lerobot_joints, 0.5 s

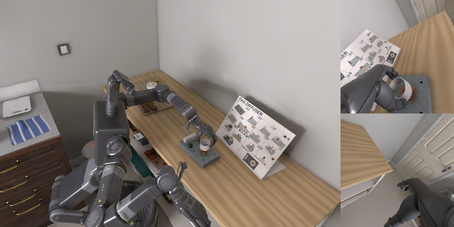R joints 119 111 -72 114 -109 97 -140, 301 -604 182, 0 0 -100, 70 -72 0, 96, tips 15 -12 123, 21 106 124, 4 106 125, -13 107 122, -28 104 102. L joints 105 1 -83 81 64 -69 48, 547 -164 107, 4 -3 -100, -81 58 -5, 53, tips 15 -11 124, 24 -79 125, 6 -79 125, -10 -42 56, -22 -42 51. Torso joints 163. Base. Camera 90 -1040 1033, 22 78 -59, 96 -28 -1
{"right_j1.pos": 119.0, "right_j2.pos": 111.4, "right_j3.pos": -72.0, "right_j4.pos": 113.9, "right_j5.pos": -108.9, "right_j6.pos": 97.3, "right_j7.pos": -140.4, "right_grip.pos": 100, "right_thumb_x.pos": 15.0, "right_thumb_y.pos": -12.0, "right_thumb_z.pos": 123.1, "right_index_x.pos": 21.1, "right_index_y.pos": 105.7, "right_index_z.pos": 124.2, "right_middle_x.pos": 4.0, "right_middle_y.pos": 106.3, "right_middle_z.pos": 125.3, "right_ring_x.pos": -12.5, "right_ring_y.pos": 106.7, "right_ring_z.pos": 121.6, "right_little_x.pos": -28.1, "right_little_y.pos": 104.4, "right_little_z.pos": 102.2, "left_j1.pos": 104.9, "left_j2.pos": 1.2, "left_j3.pos": -82.8, "left_j4.pos": 81.1, "left_j5.pos": 64.0, "left_j6.pos": -69.3, "left_j7.pos": 47.9, "left_grip.pos": 55, "left_thumb_x.pos": 15.1, "left_thumb_y.pos": -10.5, "left_thumb_z.pos": 124.2, "left_index_x.pos": 23.7, "left_index_y.pos": -78.5, "left_index_z.pos": 125.4, "left_middle_x.pos": 6.2, "left_middle_y.pos": -79.0, "left_middle_z.pos": 125.2, "left_ring_x.pos": -10.1, "left_ring_y.pos": -42.4, "left_ring_z.pos": 55.9, "left_little_x.pos": -21.9, "left_little_y.pos": -41.5, "left_little_z.pos": 50.8, "t1.pos": 163.4, "forward.pos": 0.0, "left.pos": 0.0, "turn_left.pos": 0.0}

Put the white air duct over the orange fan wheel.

{"right_j1.pos": 119.0, "right_j2.pos": 111.4, "right_j3.pos": -72.0, "right_j4.pos": 113.9, "right_j5.pos": -108.9, "right_j6.pos": 97.3, "right_j7.pos": -140.4, "right_grip.pos": 100, "right_thumb_x.pos": 14.9, "right_thumb_y.pos": -12.0, "right_thumb_z.pos": 123.1, "right_index_x.pos": 21.1, "right_index_y.pos": 105.6, "right_index_z.pos": 124.3, "right_middle_x.pos": 3.9, "right_middle_y.pos": 106.3, "right_middle_z.pos": 125.3, "right_ring_x.pos": -12.6, "right_ring_y.pos": 106.7, "right_ring_z.pos": 121.6, "right_little_x.pos": -28.2, "right_little_y.pos": 104.3, "right_little_z.pos": 102.2, "left_j1.pos": 104.6, "left_j2.pos": 1.6, "left_j3.pos": -82.8, "left_j4.pos": 81.5, "left_j5.pos": 64.0, "left_j6.pos": -69.3, "left_j7.pos": 48.0, "left_grip.pos": 40, "left_thumb_x.pos": 16.1, "left_thumb_y.pos": -25.9, "left_thumb_z.pos": 122.6, "left_index_x.pos": 22.7, "left_index_y.pos": -70.1, "left_index_z.pos": 124.5, "left_middle_x.pos": 6.2, "left_middle_y.pos": -71.4, "left_middle_z.pos": 123.6, "left_ring_x.pos": -10.6, "left_ring_y.pos": -41.9, "left_ring_z.pos": 56.5, "left_little_x.pos": -21.1, "left_little_y.pos": -40.8, "left_little_z.pos": 51.4, "t1.pos": 163.4, "forward.pos": 0.0, "left.pos": 0.0, "turn_left.pos": 0.0}
